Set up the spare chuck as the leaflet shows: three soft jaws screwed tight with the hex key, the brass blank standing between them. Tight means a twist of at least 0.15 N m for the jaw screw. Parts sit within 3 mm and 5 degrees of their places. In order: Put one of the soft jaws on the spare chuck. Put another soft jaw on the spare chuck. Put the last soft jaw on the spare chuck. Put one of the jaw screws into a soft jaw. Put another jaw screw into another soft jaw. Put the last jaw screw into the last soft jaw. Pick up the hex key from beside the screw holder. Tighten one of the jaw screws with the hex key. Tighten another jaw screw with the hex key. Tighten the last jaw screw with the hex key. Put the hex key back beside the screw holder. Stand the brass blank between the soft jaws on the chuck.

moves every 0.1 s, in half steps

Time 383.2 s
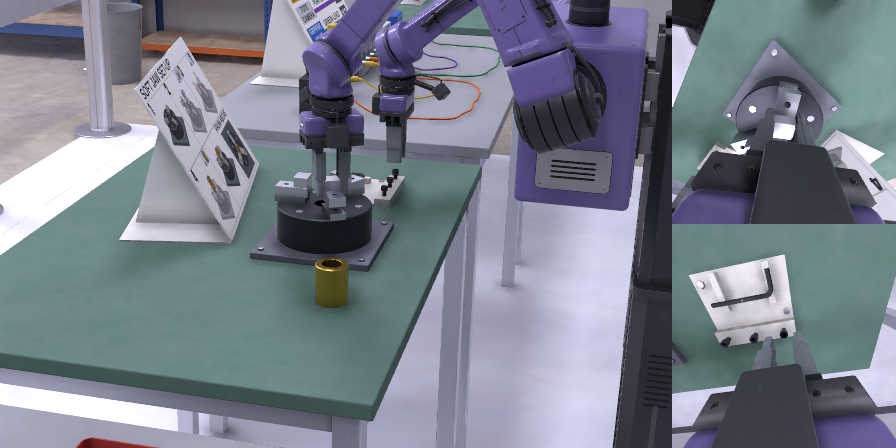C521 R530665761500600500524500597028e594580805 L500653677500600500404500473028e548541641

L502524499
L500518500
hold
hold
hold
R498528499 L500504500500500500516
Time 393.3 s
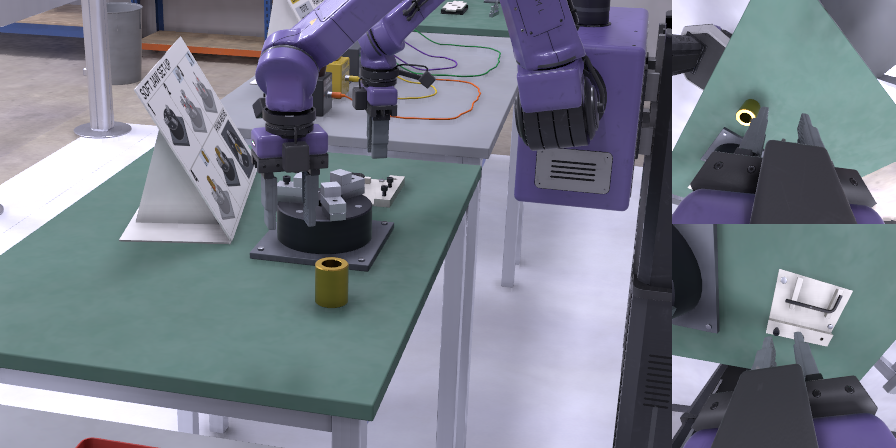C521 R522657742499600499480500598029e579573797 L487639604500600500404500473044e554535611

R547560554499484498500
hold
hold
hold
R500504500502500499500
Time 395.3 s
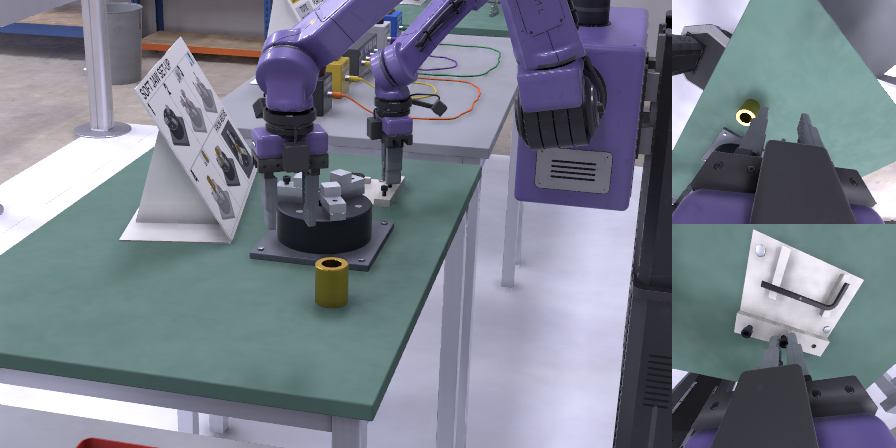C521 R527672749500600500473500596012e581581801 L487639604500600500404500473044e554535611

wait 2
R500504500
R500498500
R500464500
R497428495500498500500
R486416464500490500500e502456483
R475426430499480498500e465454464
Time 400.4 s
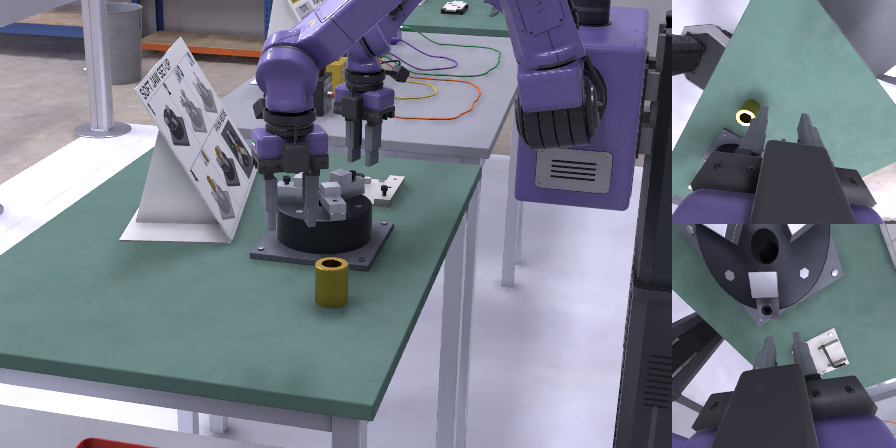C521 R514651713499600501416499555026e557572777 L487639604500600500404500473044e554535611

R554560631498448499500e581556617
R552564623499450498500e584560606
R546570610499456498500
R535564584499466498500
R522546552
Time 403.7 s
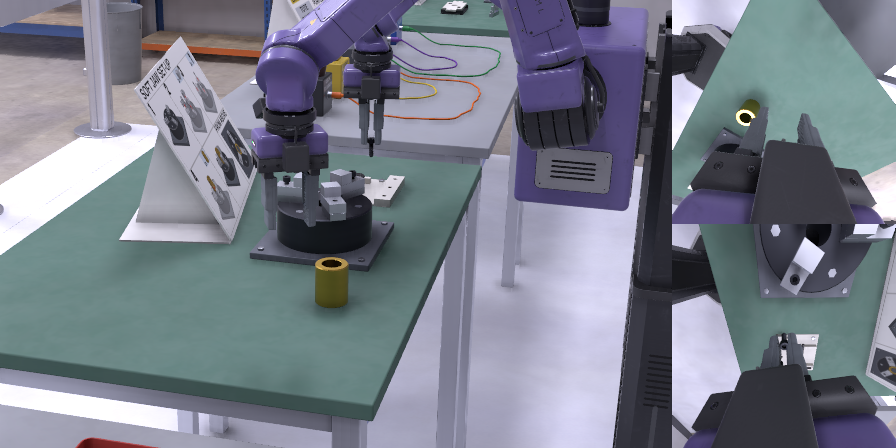C521 R516641715500600500400500506012e561573783 L487638604500600500404500473044e554535611

R461446378500474500500e442472400
R458460373500474500500
R457480369498472501500
R457496369498472501500
R459518370498472501500e448522383
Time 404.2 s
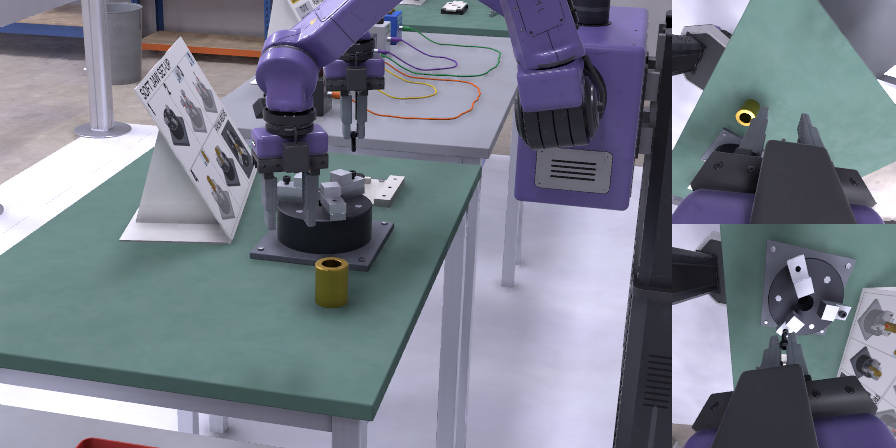C521 R508633690501600501401501487012e549570762 L487639604500600500404500473044e554535611

R461536376499476502500e453534386
R467556399499480502500e463542408
R473566424499484502500e473542431
R484554457e485528460
Re493516481
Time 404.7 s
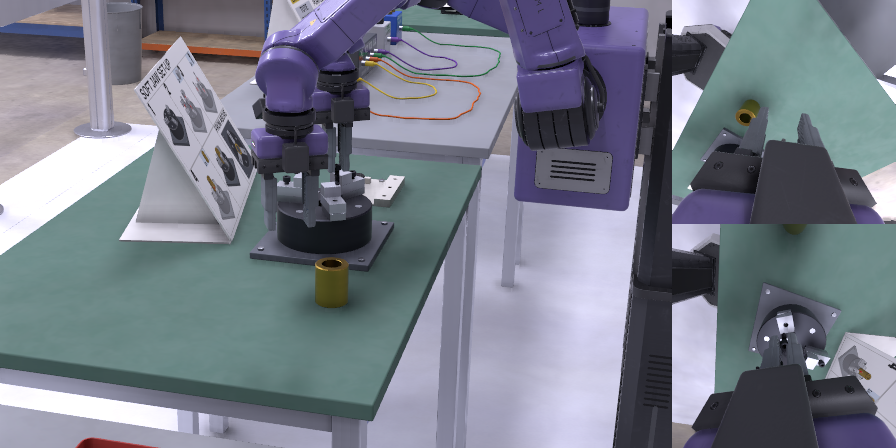C521 R502642671501600501403501474012e542578744 L487639604500600500404500473044e554535611

R497516495
hold
hold
hold
R501508502501500502500
R501512502501500504500
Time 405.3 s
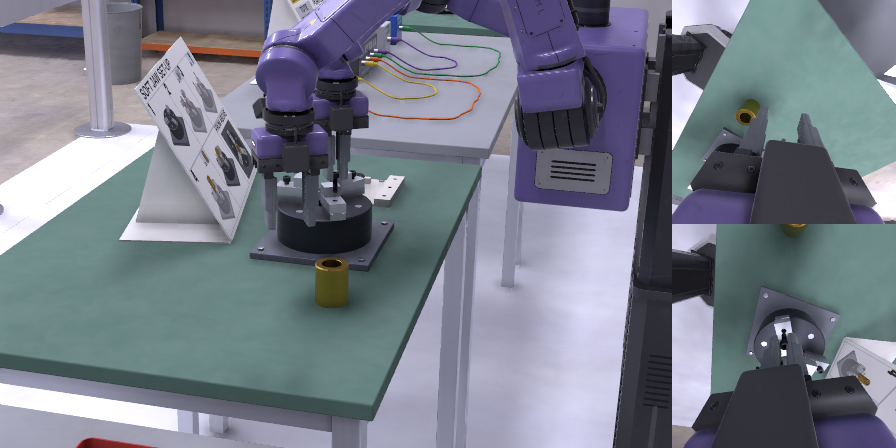C521 R501643671500600500404500473012e541579743 L487639604500600500404500473044e554535611

R501518502502500506500
R501520502
R501520502501500504500
R501522502
R500524500
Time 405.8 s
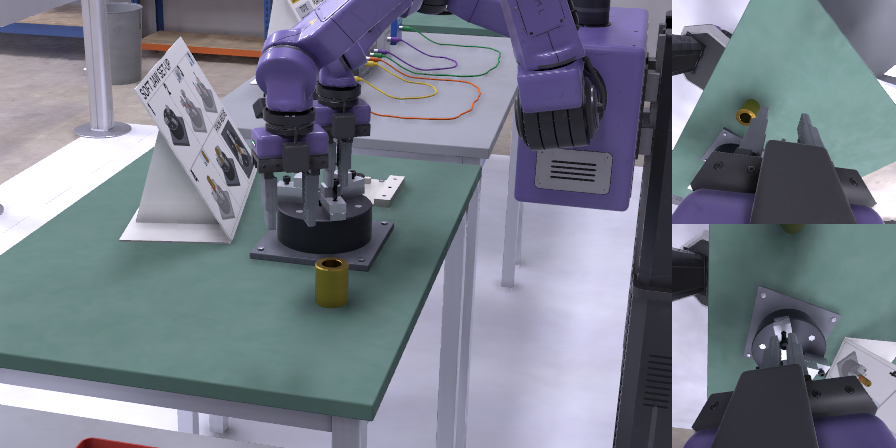C521 R501647671497600501404498473012e541580744 L487639604500600500404500473044e554535611

R500528500
R500530500
R500530500
R500524500
hold
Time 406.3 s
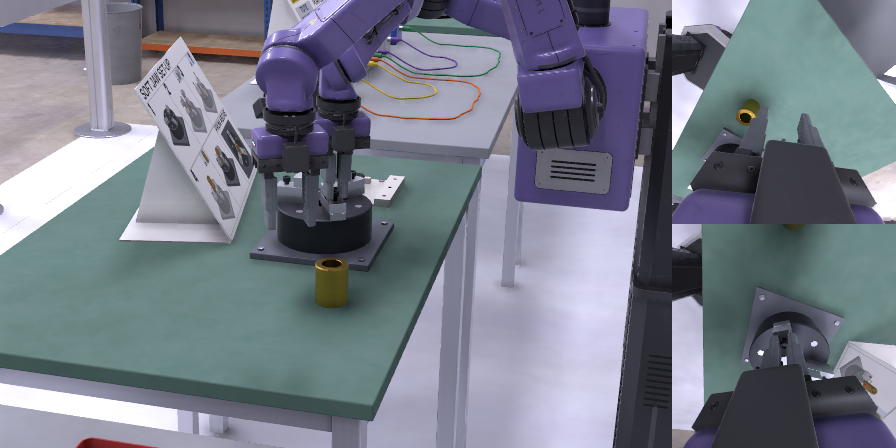C521 R501652671497600501404498473012e540582743 L487639604500600500404500473044e554535611

hold
hold
hold
R501506502500500500514
hold
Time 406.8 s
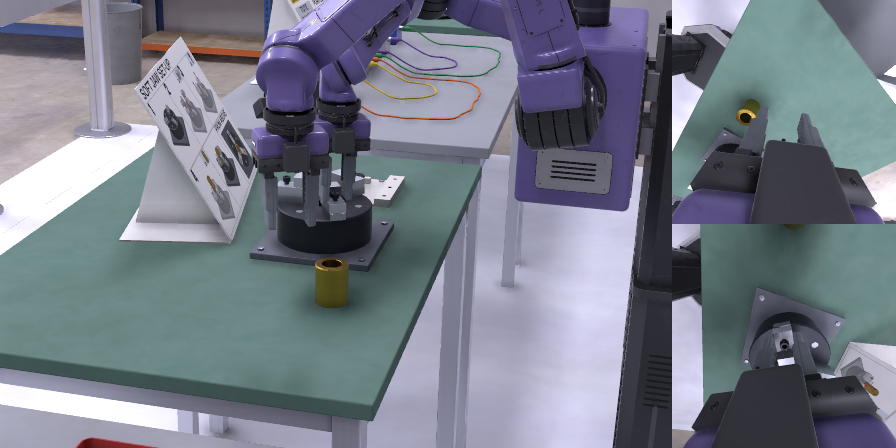C521 R501652671497600501404498473026e540582743 L487639604500600500404500473044e554535611

R500504500
hold
R500484500
R500456500e507476504
R504438522499504504500e516462529
R512440559498508509500e527454569
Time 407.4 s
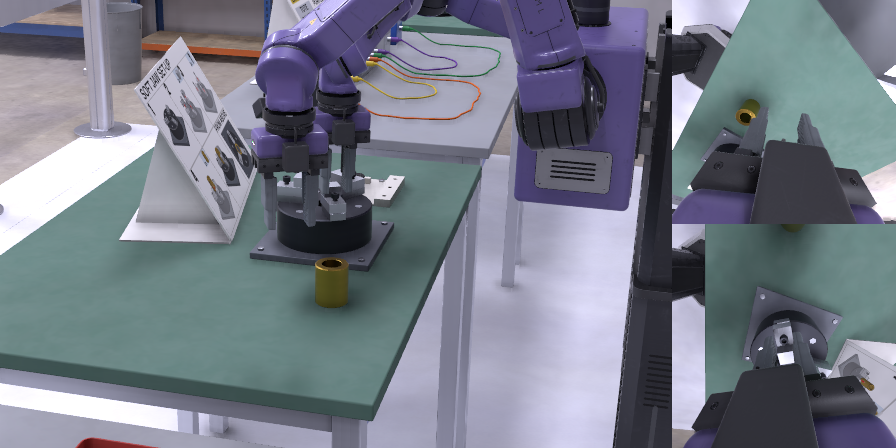C521 R501648671497600501404497474026e541580744 L487639604500600500404500473044e554535611

R520456596495514514491e539452606
R524472622494520518500e551456629
R526484634495522520500e563464634
R527494638496524522500e573474634
R527502638497524521500e580484628
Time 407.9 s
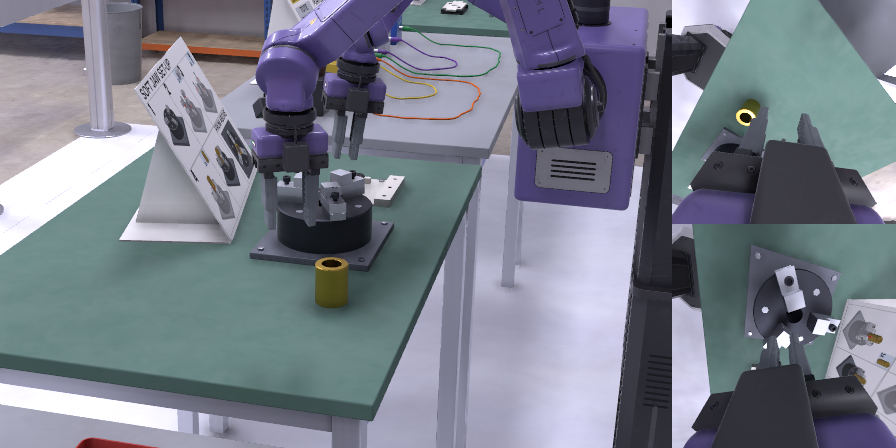C521 R505641693485599499402485485017e550573767 L487639604500600500404500473044e554535611

R527510638497524521500e586494622
R527520638499522521500e589504615
R526530636499522521500e593516608
R525544632499522521500e593528601
R524556628499524521500e595540593
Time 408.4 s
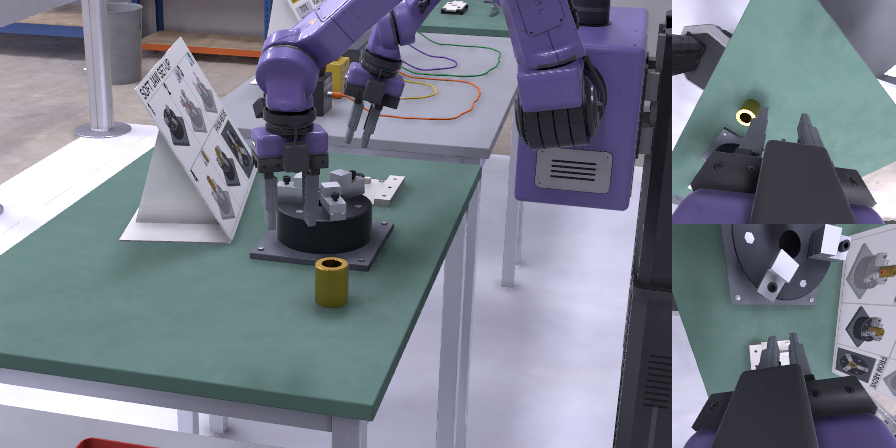C521 R510644719470596500404470500017e567575790 L487638604500600500404500473044e554535611

R525566624501524520500e593550583
R524574620502524522500e594558574
R523578618504522522500e597564567
R523580616504522522500e598568557
R519580609503520520500e595566547
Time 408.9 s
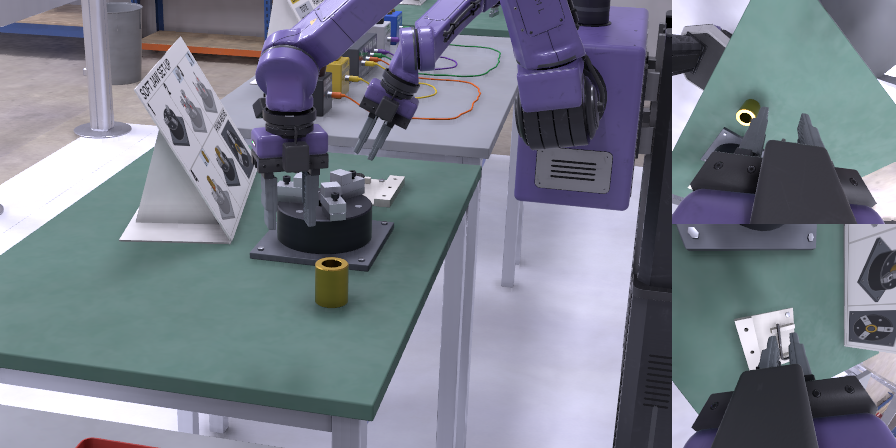C521 R515657742457590507411457514017e585587805 L487638604500600500404500473044e554535611

R512582598505518517500e582560536
R506570575503514512500
R502548545
hold
hold
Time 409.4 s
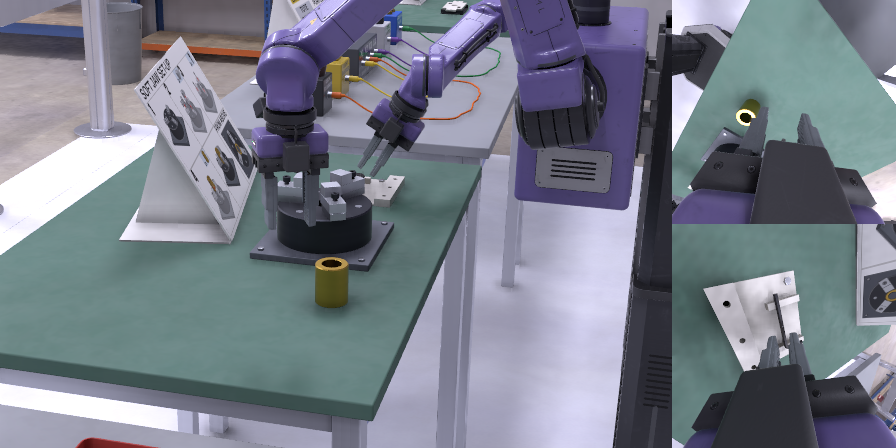C521 R516669756451587512416450521017e595596809 L487638604500600500404500473044e554535611

hold
hold
R489524505
R479542508500502500500
R479544508
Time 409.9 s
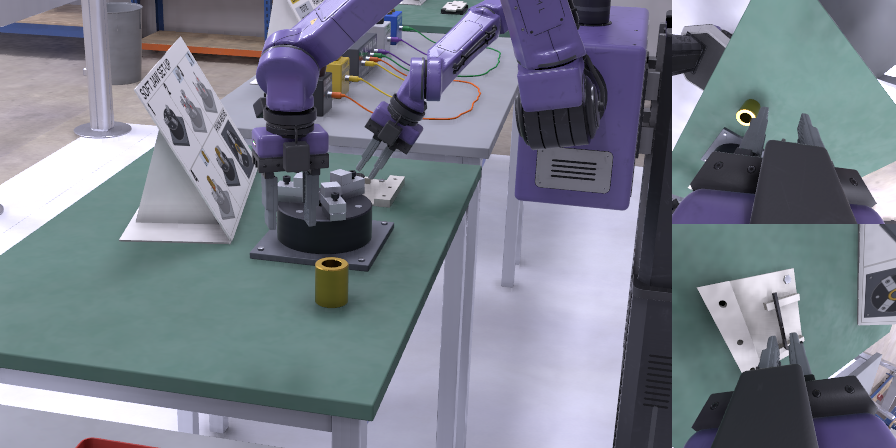C521 R515671757451586512416450521017e594596809 L487638604500600500404500473044e554535611

R485532504
R492516502
hold
hold
R500504500500500500483
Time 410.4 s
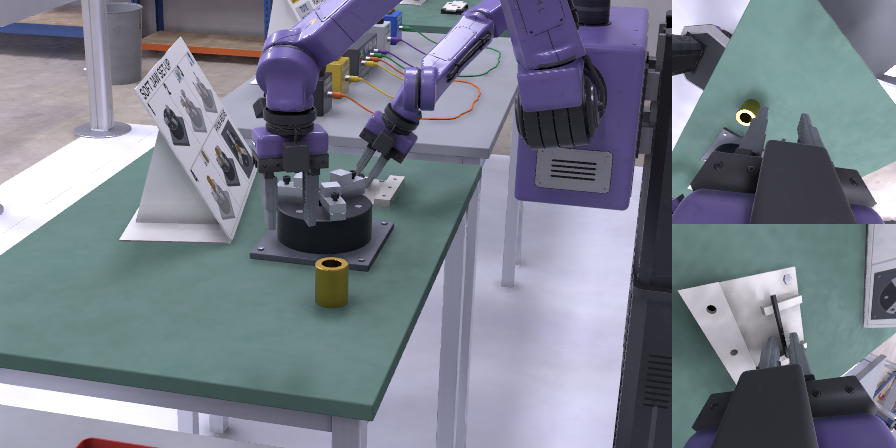C521 R513675757451586513416450522017e591597808 L487638604500600500404500473044e554535611

hold
hold
hold
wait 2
R500490500
R498476494497502497500
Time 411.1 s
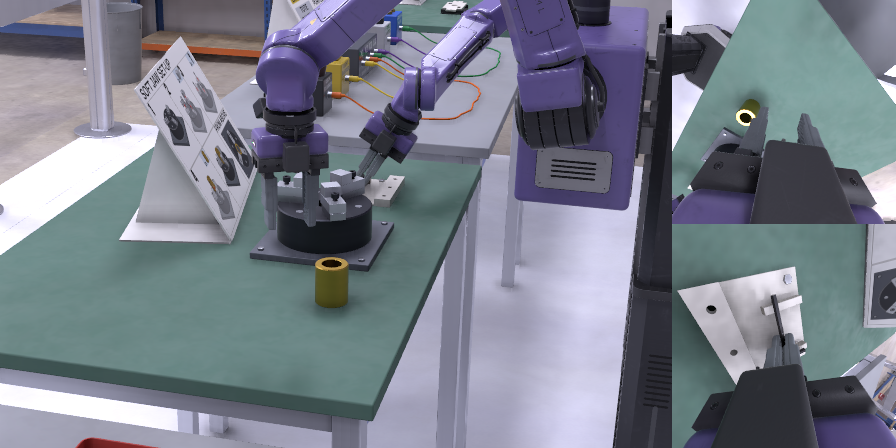C521 R513675757451587513416450522006e591597808 L487639604500600500404500473044e554535611

R494464471483512484500
R493460442466524468500
R490458416455534454500e432452469
R488456402447540448500e426456462
R486454394444542445500e430464463
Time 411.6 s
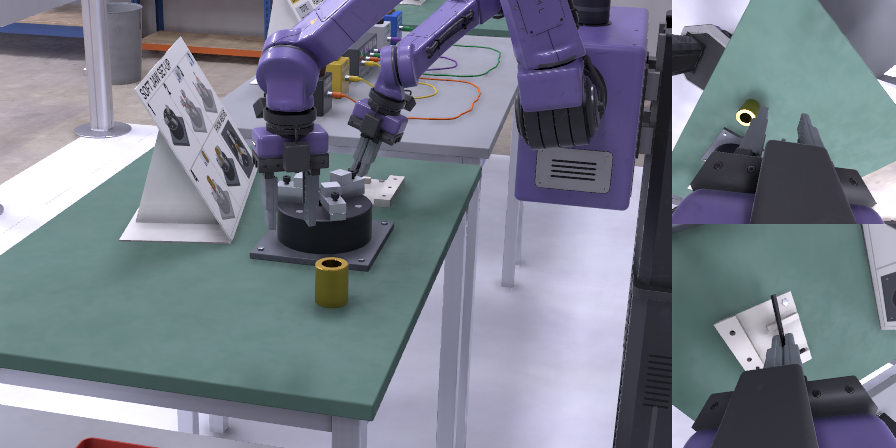C521 R512667747470596501414473543006e583590805 L487639604500600500404500473044e554535611

R487450392439542444500e436472463
R488448392439542444500e438484463
R486446392440542446500e446494467
R484446393440542446500
R481444391440542446500
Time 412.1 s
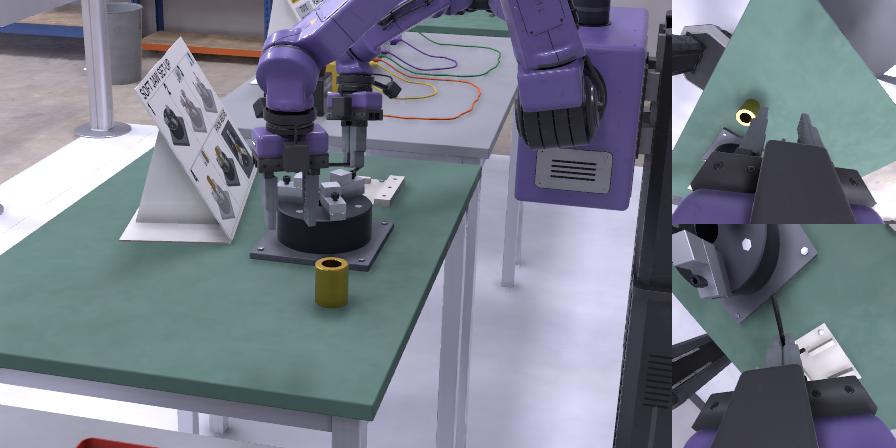C521 R509657727501594467429524566006e571588798 L487638604500600500404500473044e554535611

R482444393439542444500
R480440394439542444500
R478440394439542444500e463532477
R476442397442542445500e465538478
R478456409447538450500e473544484
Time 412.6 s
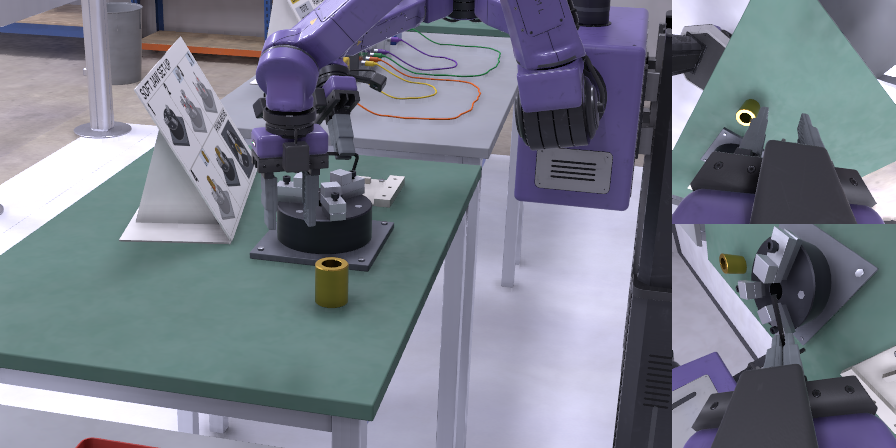C521 R505646707518570431465570562006e562593792 L487639604500600500404500473044e554535611

R480472425456532458500
R487486450469522471500
hold
R497500490492506494500
R499502496
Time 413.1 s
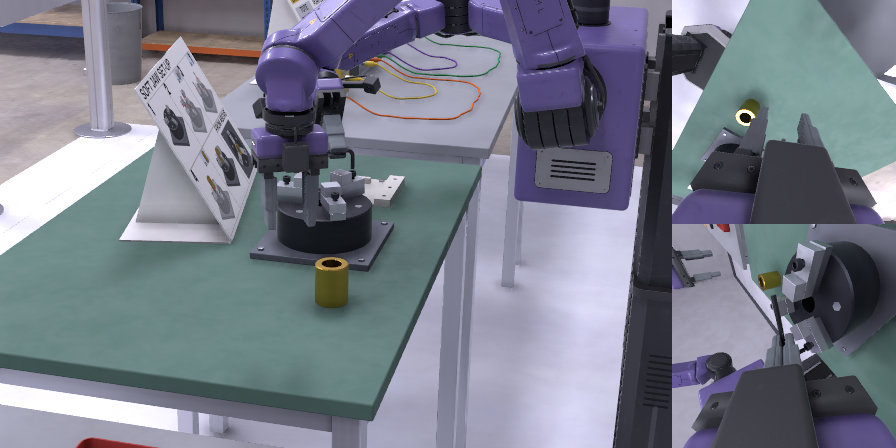C521 R502642697519551416489586549006e559599790 L487639604500600500404500473044e554535611

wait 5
R502502499
hold
hold
hold
R500504500
R500506500
R500510500
